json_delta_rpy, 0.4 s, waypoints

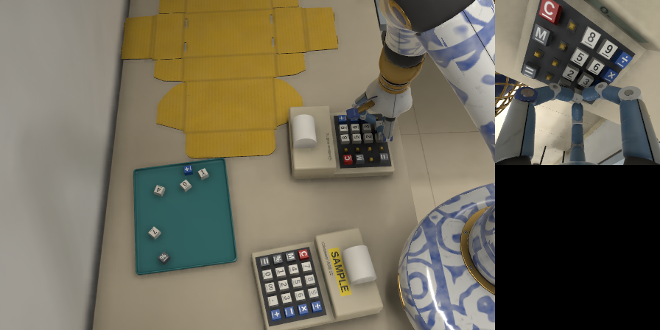R 188 -338 41, 0 0 -100, -1 -100 0, 17, tips 0 -15 132, 15 8 132, -15 8 133. Base. Camera 454 247 974, 2 -48 -88, -100 4 -4

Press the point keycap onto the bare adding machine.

{"arm": {"position": {"x": 0.5, "y": 0.0, "z": -4.5}, "rotation": {"roll": 0.0, "pitch": 0.0, "yaw": 0.1}, "grip": 0.01, "thumb": {"thumb_x": 0.0, "thumb_y": 1.0, "thumb_z": 0.0}, "index": {"index_x": -6.0, "index_y": -2.0, "index_z": -3.2}, "middle": {"middle_x": 6.0, "middle_y": -2.0, "middle_z": -3.0}}, "base": {"forward": -0.1, "left": 0.2, "turn_left": 0.0}}
